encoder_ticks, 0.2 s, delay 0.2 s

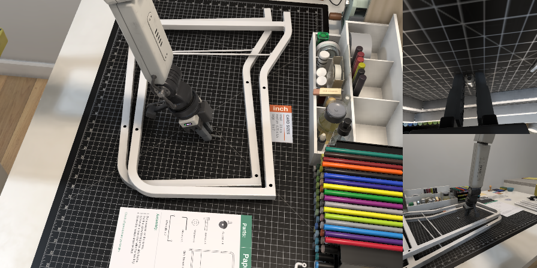R joints -7 66 101 14 -14 -7, 597 50 15, 45 0 -89, 0 100 0, 12. Camera 670 -578 913, -8 57 -82, 99 13 -1
1967,2795,3201,2202,1892,1969,12

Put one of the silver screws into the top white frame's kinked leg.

1995,2737,3206,2067,1971,1907,8
